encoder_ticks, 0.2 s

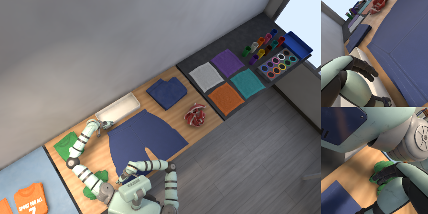R joints 109 12 -53 106 -100 92 127, 263 152 900, 0 0 -100, -79 61 0, 67, tips 13 -1 105, 18 79 106, 3 79 105. L joints 76 94 -41 85 135 -79 -4, 608 411 901, 0 0 -100, -79 61 0, 45, tips 13 -11 104, 18 -68 105, 4 -68 105. Torso joints 83. Base. Camera 157 -63 2662, 39 7 -92, 29 -95 5
3291,2186,1439,3256,907,3099,3497,67,13,-1,105,18,79,106,3,79,105,2912,3120,1580,3010,3587,1145,2003,45,13,-11,104,18,-68,105,4,-68,105,83,0,0,2048

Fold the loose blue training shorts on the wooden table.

3259,2191,1415,3293,889,3078,3512,51,13,6,105,18,73,106,3,73,105,2858,3148,1581,3079,3563,1224,2002,45,13,-10,104,18,-67,106,4,-68,105,83,0,0,2048
